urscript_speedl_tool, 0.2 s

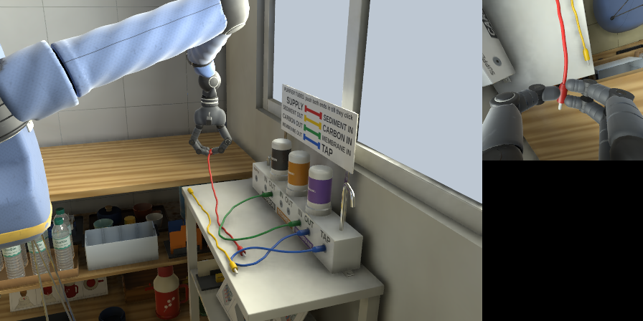R -110 509 1523, -1 100 0, -100 -1 3, 7, tips 0 -15 158, 15 14 160, -15 14 160. Base. Camera 641, 0 33 94, 100 0 0

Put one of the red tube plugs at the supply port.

speedl(in_tool([-0.051, -0.081, -0.062, 0.03, 0.02, 0.72]), a=5)
rq_move(255)
set_thumb([0.000, 0.000, 0.000])
set_index([0.000, 0.000, 0.000])
set_middle([0.000, 0.000, 0.000])
set_base([0.000, 0.000, 0.00])
